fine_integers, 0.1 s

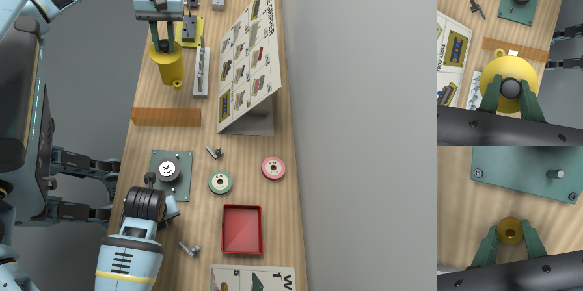R 364 -245 14, 0 0 -100, 97 23 0, 35. L 449 159 254, -7 -34 -94, -98 20 0, 27. Camera 480 -383 777, 10 40 -91, 98 -18 3
36406,-24546,1383,19426,24682,-71,3483,44941,15856,25389,18058,-22047,3216,2674

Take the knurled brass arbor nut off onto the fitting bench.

36411,-24541,1380,19416,24692,-76,5383,44938,15858,25470,18059,-22051,3232,0
